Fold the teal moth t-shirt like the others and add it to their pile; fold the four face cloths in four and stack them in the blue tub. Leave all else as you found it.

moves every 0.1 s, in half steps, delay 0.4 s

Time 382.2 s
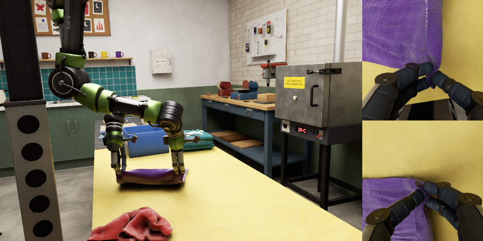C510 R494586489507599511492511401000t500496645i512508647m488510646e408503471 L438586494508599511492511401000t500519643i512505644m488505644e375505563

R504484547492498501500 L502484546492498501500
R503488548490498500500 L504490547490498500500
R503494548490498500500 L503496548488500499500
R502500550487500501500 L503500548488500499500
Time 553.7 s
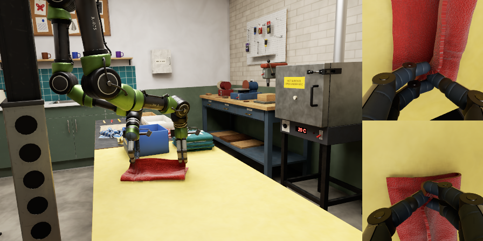C510 R497592530503597475494475403000t500500643i512509646m488510645e433505471 L444592535503597475495475403000t500514642i512501645m488509641e365505562

R498518513496500499500 L498518513496500499500
R498510506
hold
L498500499500500500500
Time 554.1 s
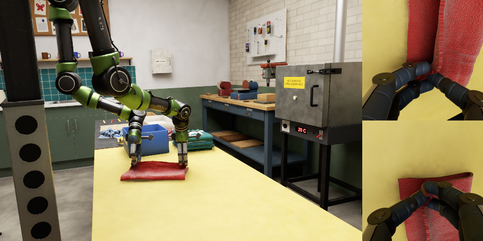C510 R497597535502595468495468405000t500500643i512509646m488510645e440504478 L444597540502595469496469405000t500514642i512501645m488509641e370505562

hold
hold
hold
R499498502t500520487i500482491 L499498504i500517491m500507496
R499498504t500509493i500491495m500492496 Lt500490496i500505496m500496501
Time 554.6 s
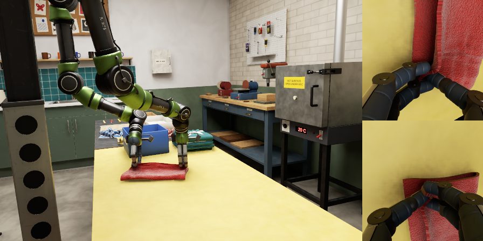C510 R497599536502594467495467406000t500500643i512509646m488510645e442503481 L444599541502594467495467406000t500514642i512501645m488509641e372505562

R500498507t500487500i500507499m500508500 L500498507t500507501i500483501m500479504
R500498507t500474503i500517501m500518502 L500500507t500519503i500467502m500465505
R499498509t500472503i500522501m500522502 L499500509t500523503i500467501m500462504
R499498509t500476502 L499498509t500517502m500473502
R499498509t500489500i500509500m500507500 L500498507t500507501i500489500m500485501
R500498507t500496500i500502500 L500498507m500494500
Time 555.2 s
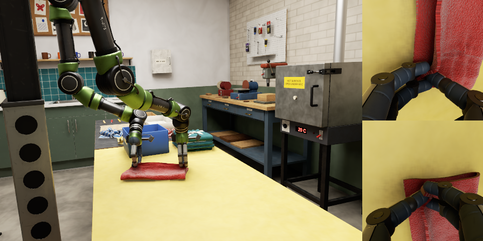C510 R498599537502594467495467406000t500498642i512510645m488510644e442503482 L444599542502594467495467406000t500514642i512498645m488505642e373505562

R498498506 L500498507
R498498506 L498498506
R498498506 L498498506
R499498509 L500498507
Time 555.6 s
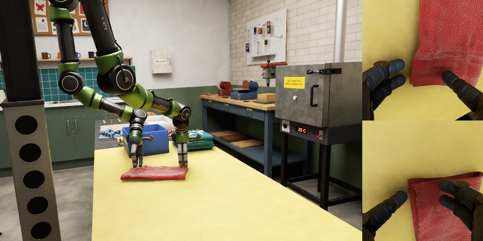C510 R498599538502594467495467406044t500469645i512530646m488530646e443503483 L444599544502594467495467406050t500535645i512467646m488469646e373505562

R499498509 L500498507
R499496509 L499498509
R500492514503500499500 L498494513504500501500
R500486522507500500500 L498486520507500500500
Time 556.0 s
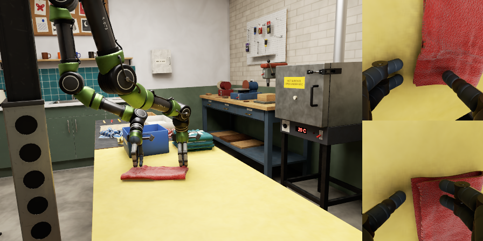C510 R498599540502594467495467406044t500469645i512530646m488530646e444502484 L444599545502594467495467406052t500535646i512466647m488466646e373505562

R501472530516500499500 L499472526514500500500
R501460530522500500500 L501458527521502498500
R501448520526500498500 L501446523526502498500
R500444507526500498500 L497442518526502498500
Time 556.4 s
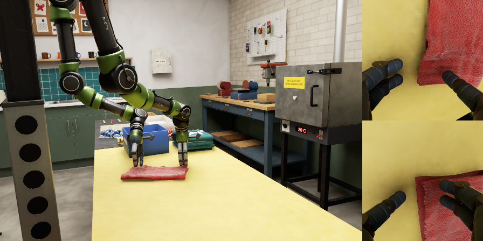C510 R498598541502594467495467406044t500469645i512530646m488530646e444502485 L444598547502595467495468406052t500535646i512466647m488466646e374505562

R501454496520492499500 L499448516520500499500
R501468488513482499500 L497460515516500499500
R503482485506472499500 L499472516
R502490487501464498500 L497482515507500497500
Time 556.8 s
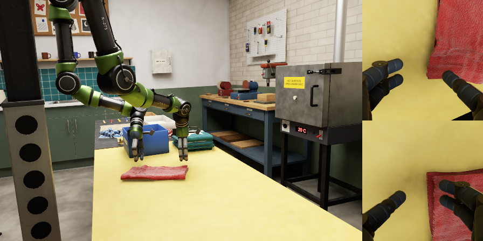C510 R498591547502598479495480402044t500469645i512530646m488530646e441504480 L445591552502598479494479402052t500535646i512466647m488466646e367505561

R502494487501460498500 L498484513506500499500
R500494486499458497500 L496486512506500499500
R500494483499458497500 L496484512504500498500
R501494481498460499500 L495484514504500498500
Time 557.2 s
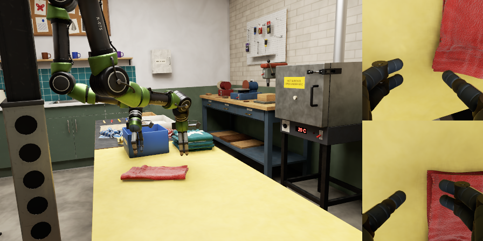C510 R499586545505599487505487401044t500469645i512530646m488530646e438504477 L444585555503599488494488401052t500535646i512466647m488466646e364505560

R502496480498460499500 L497482515504500498500
R504496481500460500500 L497484515504500498500
R504496481498458499500 L496484517504500498500
R504496481498458499500 L496484517506500499500
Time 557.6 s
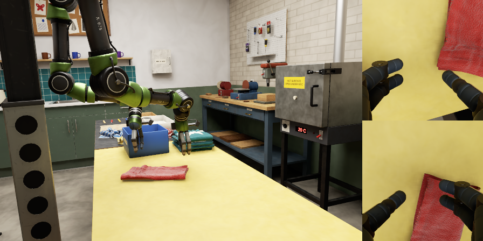C510 R499585544509599489526487404044t500469645i512530646m488530646e438504476 L444583557504599490494491401052t500535646i512466647m488466646e363505560

R502496480499458497500 L496484517506500499500
R500494478501458498500 L499482516505500496500
R500494478501458498500 L496482517504500498500
R502496480498458499500 L496482517504500498500
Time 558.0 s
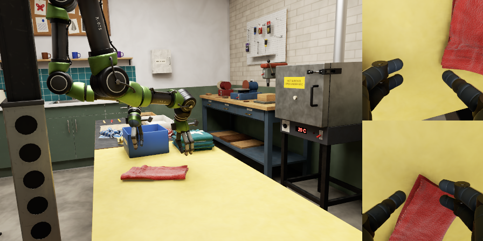C510 R500585540512599491551486415044t500469645i512530646m488530646e439504476 L444580560505600493494493400052t500535646i512466647m488466646e361505559

R502496480498458499500 L496484517506500499500
R502496480498460499500 L496484517
R503496478498460499500 L497484518504500498500
R503496478498460499500 L496484517504500498500
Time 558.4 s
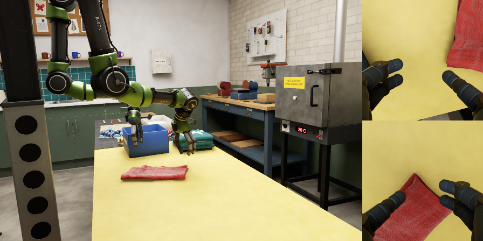C510 R501584537515599495570485430044t500469645i512530646m488530646e439504475 L444577563506600495494496400052t500535646i512466647m488466646e360504558

R503496478499458497500 L496484517505498496500
R502496480499458497500 L496482517
R502494480499458497500 L496482517506500499500
R502494480498460499500 L497482518506500499500
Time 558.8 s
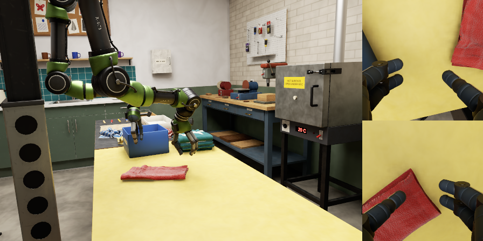C510 R501584533517599498585484449044t500469645i512530646m488530646e440504475 L443574566507600498494498400052t500535646i512466647m488466646e359504557

R502496480498462499500 L497484515506500499500
R503496482498466499500 L498486513504500498500
R500498486498474499500 L498488511
R500496490500480500500 L497492508
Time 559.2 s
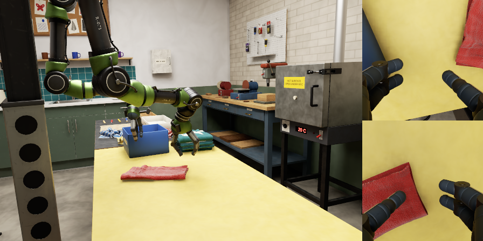C510 R502583530518598502594483471044t500469645i512530646m488530646e440504475 L443571569509600501494501400052t500535646i512466647m488466646e359504557

hold
R499498497
hold
hold
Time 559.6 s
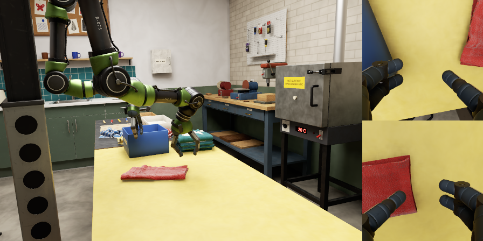C510 R503583527518598505598482490044t500469645i512530646m488530646e440504475 L443569572510600503494503400052t500535646i512466647m488466646e358504556

R495510497498500503500t500499500i500501500m500501500
R491520496497502508500
R486536495497504515500
R483546496496504519500
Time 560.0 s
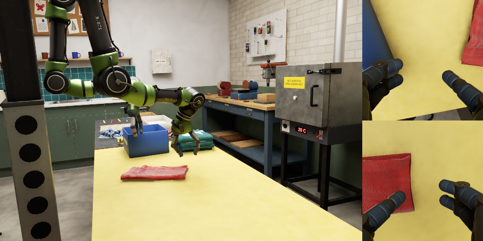C510 R503582527518598506598482493044t500469645i512530646m488530646e441504475 L442569572510600503494503400052t500535646i512466647m488466646e358504556

R482552495497504522500
R480554494496504524500
R482550495497504522500
R485544494496504519500
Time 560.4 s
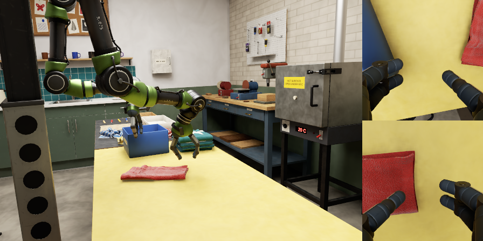C510 R501587526513599504599488492046t500468645i512531646m488531646e442504476 L442569572510600503494503400052t500535646i512466647m488466646e358504556

R486534495497504515500
R489524495498502511500
R492516497
R497510498
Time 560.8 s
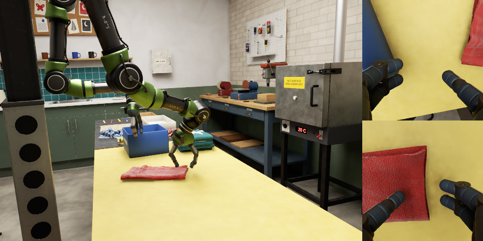C510 R498596526499600502600501490046t500468645i512531646m488531646e450502481 L443569572510600503494503400052t500535646i512466647m488466646e358504556

R498508499
R498508499
R500508500
R498508499
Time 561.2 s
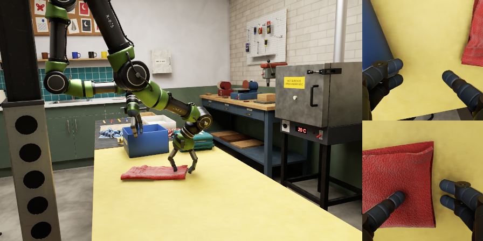C510 R496600525493600500599507489046t500468645i512531646m488531646e456499484 L443569572510600503494503400052t500535646i512466647m488466646e358504556

hold
R498504499
hold
hold
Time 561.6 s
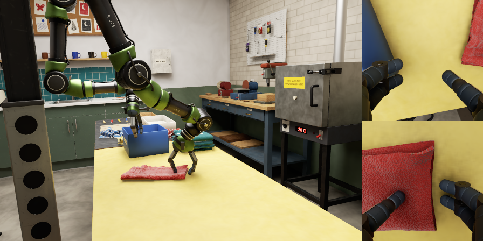C510 R496602525493600500599507489046t500468645i512531646m488531646e457499485 L442569572510600503494503400052t500535646i512466647m488466646e358504556

hold
R496502499t500504500i500497500m500496500
Rt500505500i500496500
Rm500496500
R496502499t500505500i500496500m500496500
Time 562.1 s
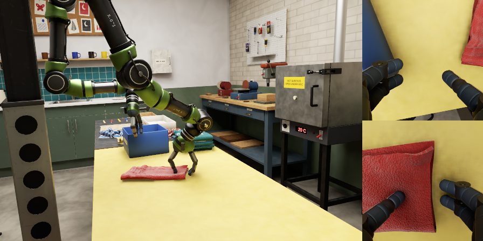C510 R496602525493600500599507489046t500468645i512531646m488531646e458499485 L442569572510600503494503400052t500535646i512466647m488466646e358504556

R494502498t500505500i500496500m500496500
R494502498i500496500m500496500
R494502498t500505500i500496500m500496500
R496502499t500505500i500496500m500496500
R496502499i500496500m500496500
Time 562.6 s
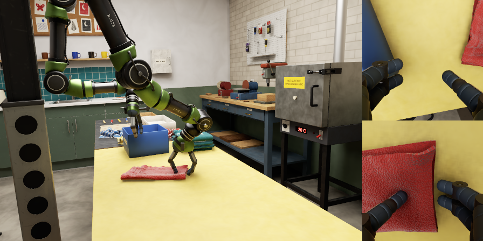C510 R496602525493600500599507489039t500471645i512527646m488527646e457499485 L442569572510600503494503400052t500535646i512466647m488466646e358504556

R496502499t500505500i500496500m500496500
Rt500505500i500496500m500496500
R496502499t500505500i500496500m500496500
Rt500499500i500496500m500496500
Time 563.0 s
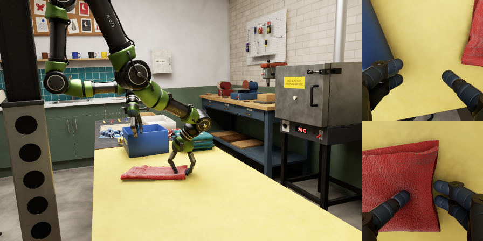C510 R495602525493600500599507489030t500475645i512522646m488522646e457499485 L442569572510600503494503400052t500535646i512466647m488466646e358504556

R496502499i500496500m500496500
Rt500498500i500496500m500496500
R494502498i500496500m500496500
Ri500496500m500496500 L498498499
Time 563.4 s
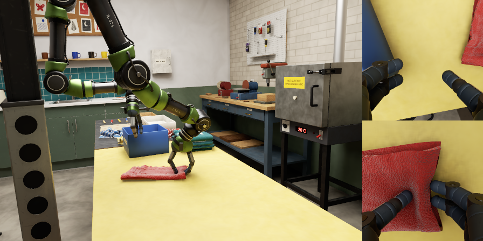C510 R494602525493600500599507489022t500479646i512518646m488518646e456499484 L442569572510600503494503400052t500535646i512466647m488466646e358504556

Ri500496500m500495500
Ri500496500m500495500
Ri500496500m500495500
Ri500495500m500495500
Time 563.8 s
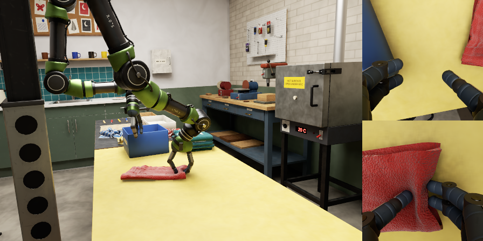C510 R494602525493600500599507489019t500478645i512514646m488513646e455500484 L443569572510600503494503400052t500535646i512466647m488466646e358504556

Ri500495500m500495500
Ri500495500m500495500
Ri500495500m500494500
Ri500495500m500494500
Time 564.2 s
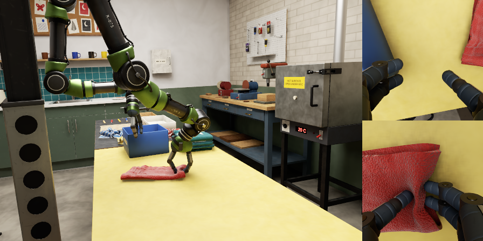C510 R494602525493600500599507489014t500478645i512510646m488509647e455500484 L442569572510600503494503400052t500535646i512466647m488466646e358504556

Rm500497499
Rt500511497i500492496m500491495
Rt500521492i500485492m500484491
Rt500527488i500480488m500480488
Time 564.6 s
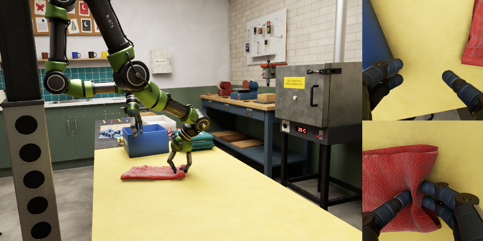C510 R494602525493600500599507489011t500477645i512505647m488505648e455500484 L443569572510600503494503400052t500535646i512466647m488466646e358504556

hold
hold
R498498499i500482490
R498494499
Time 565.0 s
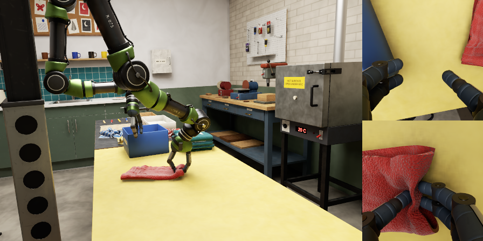C510 R494602525493600500599507489004t500480644i512502646m488501646e455500484 L442569572510600503494503400052t500535646i512466647m488466646e358504556

R498492499
R498490499
R496486499501500496500
R493478500502500489500
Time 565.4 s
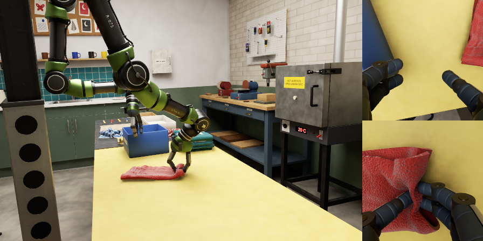C510 R494602525493600500599507489003t500481644i512502646m488501646e455500484 L442569572510600503494503400052t500535646i512466647m488466646e358504556

R488468499504498483500
R481460499506498480500
R477456499505496479500
R471456500504496481500
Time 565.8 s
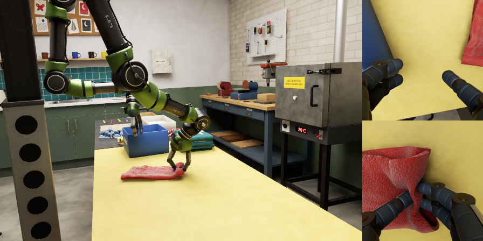C510 R494601525494600500599506489003t500482644i512502646m488501646e452501482 L443569572510600503494503400052t500535646i512466647m488466646e358504556

R468458500504496483500
R466462501503498485500
R466464501503498485500
R466464501502498487500
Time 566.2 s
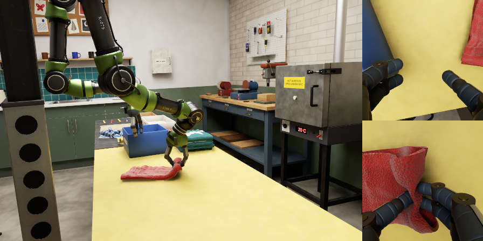C510 R492595525504600503599496490003t500482643i512502646m488501646e442504477 L442569572510600503494503400052t500535646i512466647m488466646e358504556

R467466499502496487500
R471470500502498489500
R476476500501498491500
R483482500502498494500
